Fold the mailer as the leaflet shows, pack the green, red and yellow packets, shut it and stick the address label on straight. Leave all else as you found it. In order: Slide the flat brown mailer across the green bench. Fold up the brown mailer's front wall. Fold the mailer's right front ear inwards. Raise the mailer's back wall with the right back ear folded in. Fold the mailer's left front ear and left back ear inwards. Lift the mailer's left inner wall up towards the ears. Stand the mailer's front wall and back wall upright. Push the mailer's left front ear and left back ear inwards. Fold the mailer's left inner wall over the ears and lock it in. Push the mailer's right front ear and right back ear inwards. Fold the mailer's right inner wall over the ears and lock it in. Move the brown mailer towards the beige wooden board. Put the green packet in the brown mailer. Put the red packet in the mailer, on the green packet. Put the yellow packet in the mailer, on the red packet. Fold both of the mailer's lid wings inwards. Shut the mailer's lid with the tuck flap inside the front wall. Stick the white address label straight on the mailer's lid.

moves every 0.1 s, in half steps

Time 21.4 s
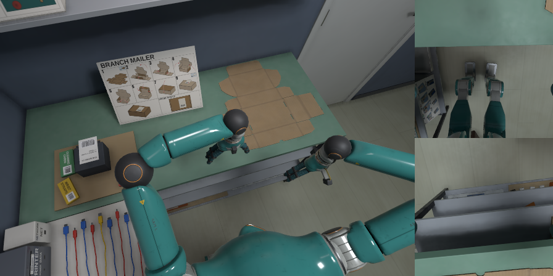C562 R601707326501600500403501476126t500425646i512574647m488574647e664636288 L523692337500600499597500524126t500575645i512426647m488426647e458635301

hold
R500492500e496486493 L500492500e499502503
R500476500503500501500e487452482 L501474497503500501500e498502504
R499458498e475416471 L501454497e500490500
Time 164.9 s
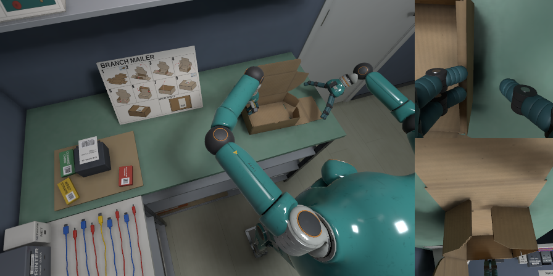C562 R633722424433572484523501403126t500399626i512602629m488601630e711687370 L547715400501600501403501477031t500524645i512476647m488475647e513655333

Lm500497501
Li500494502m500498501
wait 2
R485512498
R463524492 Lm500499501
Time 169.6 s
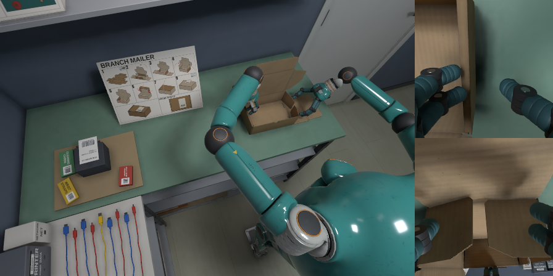C562 R617725420435574485523500403088t500447646i512552647m488552647e704690372 L547715401501600500403501477035t500524645i512469649m488475647e513655333

Li500504498m500501499
Li500508497
hold
R501504497 Li500504499
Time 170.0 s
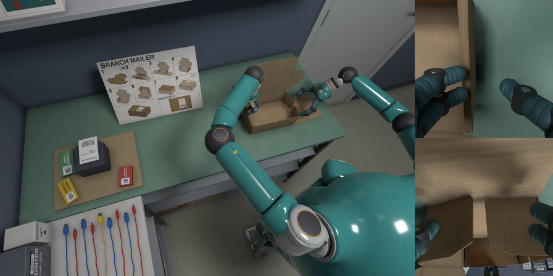C562 R617725420435574485523501403088t500447646i512552647m488552647e704689372 L547714401501600501403501477031t500524645i512475647m488477647e514655333

R502504496 L500504500
hold
Li500501500
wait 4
R501502497
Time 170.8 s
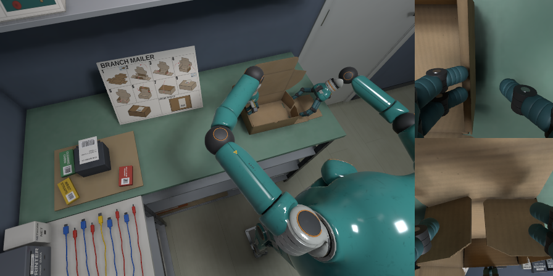C562 R617725420435574485523500403088t500447646i512552647m488552647e704690372 L547715401501600501403501476030t500524645i512477647m488477646e514655333

hold
R502502499
hold
hold
R471502499498504504500 L500510500
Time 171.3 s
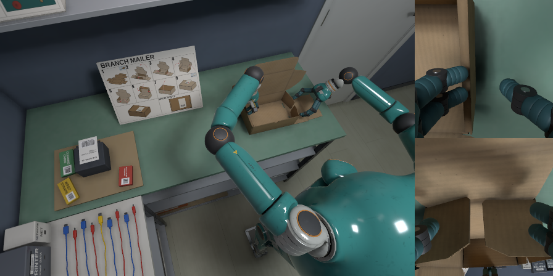C562 R618725419435574485523500403088t500447646i512552647m488552647e705690371 L547715401501600501403501476030t500524645i512477647m488477646e514655333

R440504497497508507500 L500516500
R425506492498512508500
R425504487499516510500 L497514499
R430502488497512511500 L497514499i500496502
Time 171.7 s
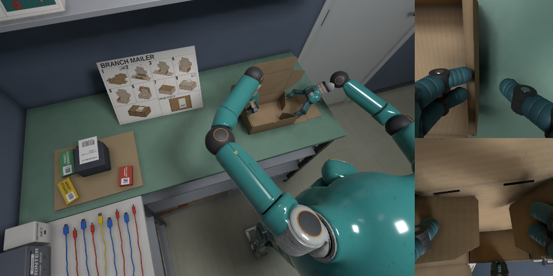C562 R604726418429570490514500401088t500447645i512552647m488552647e698694372 L547715401501600501403502477028t500524645i512482644m488477646e514656333

R439500492498504513500 Li500493503
R452500498 Li500491504
R472500503t500499500 Li500490505
R507500503 Li500489505
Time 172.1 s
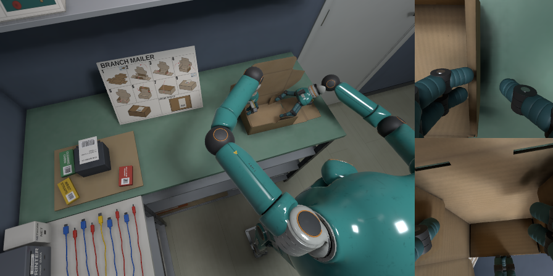C562 R594726417425566490513500401087t500448646i512552647m488552647e692696372 L547715401502600501403502477028t500524645i512482644m488477646e514656333

R538500501t500498500m500501499 Li500488505
R563498504501500495500 Li500487505
R576496510503498489500 Li500497501
R585494517502484485500m500502500 Li500504498
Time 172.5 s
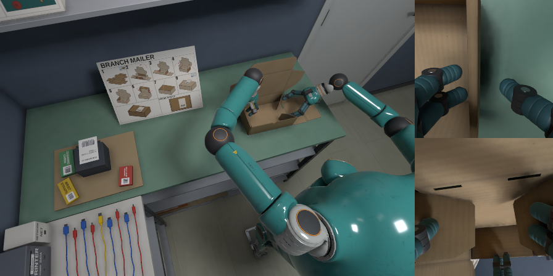C562 R606726418428569491513501401088t500446646i512552647m488551646e701695371 L547717401501600500403501476033t500524645i512471649m488477646e514656333

R583498518502472485500m500501500 Li500506498
R553498515501478490500t500501500
hold
hold
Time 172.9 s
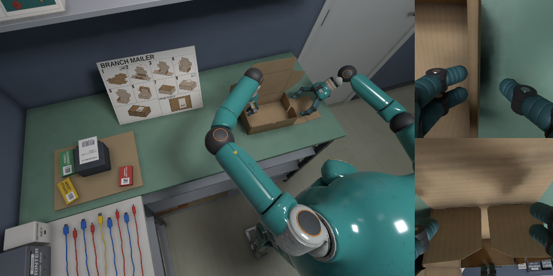C562 R617725421435574482526500404088t500447646i512552647m488553646e702690372 L547717401501600501403501476031t500524645i512476647m488477646e514656333

hold
R500500500
hold
R501500502
L500502500
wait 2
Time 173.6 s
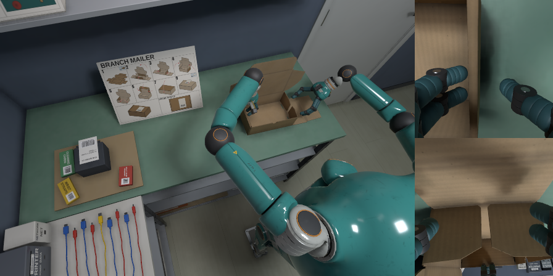C562 R617725421435574482526500404088t500447646i512552647m488553646e702690373 L547717401501600501403501476031t500524645i512477647m488477646e514656333

R533484508498506492500t500508500i500492500m500491500e522478501 L501488497498498501500
R569468517494512487500t500512500i500488500m500487500e540462501 L499476494
R587460520493514485500i500488500m500487500 L490474495499498503500
R588472517492514484500t500506500i500488500m500487500 L481490492
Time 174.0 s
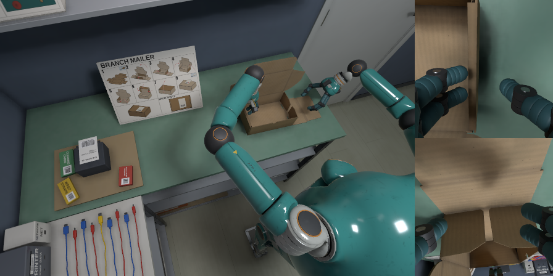C562 R629720424440578484519495402068t500457646i512542647m488541646e708684373 L546713400500600500403500475031t500524645i512477647m488477646e513654333

R587484525494516483500t500504500i500488500m500488500 L484504496
R584502527494516483500t500504500i500488500m500488500 L492516498
R576530525493516485500t500511500i500488500m500488500 L497524499
R560548518494514487500t500512500i500495500m500495500 L500522500
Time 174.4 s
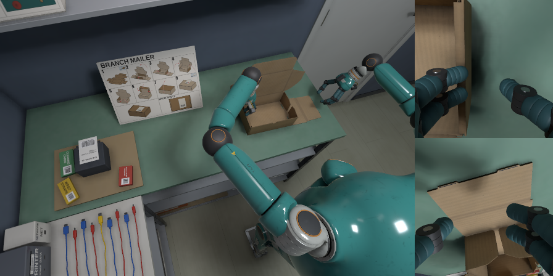C562 R647720429448584488506489401047t500463646i512528647m488527646e714679371 L544715399500600500403500475030t500524645i512477646m488477646e512655332

R534538510497508490500t500512500i500495500m500496500 L497520499
R510514505t500503499i500496499m500497500 L497520499
Rt500512496i500486497m500487497 L495518499498500501500i500497501
Rt500504499i500497499m500498499 L495518499i500497502m500498502
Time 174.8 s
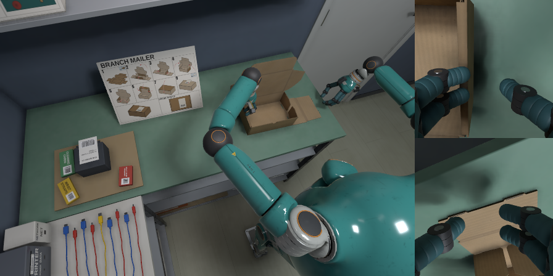C562 R652725430451586488502488401029t500475644i512520646m488521646e715680371 L544715399501600501403501475028t500524645i512479645m488479645e512656332

Rt500515496i500491497m500491497 Li500496502m500497502
Rt500498502i500505502m500505502
R498496504i500505502
Li500495503m500496503
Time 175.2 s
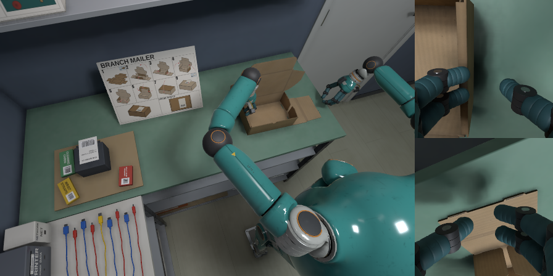C562 R652725430451586488503488401023t500479645i512519646m488520646e715680371 L544715399501600501403501475028t500524645i512479645m488478645e512656331

hold
Li500494503
hold
Lm500496502
L495520499
L489520497i500494502m500495502
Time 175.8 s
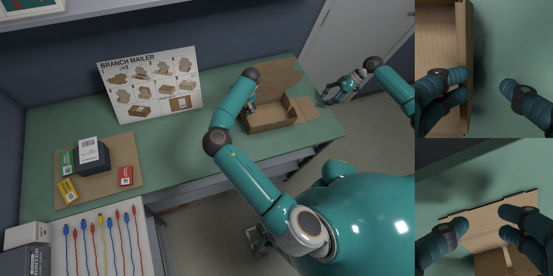C562 R652725430451586488503488401028t500477645i512521647m488522647e714680371 L544715399501600501403502476029t500524645i512478646m488478646e511656331

L484520496
L481520495i500494502
R498514501 L484520496i500496502
R499540503 Lm500499502
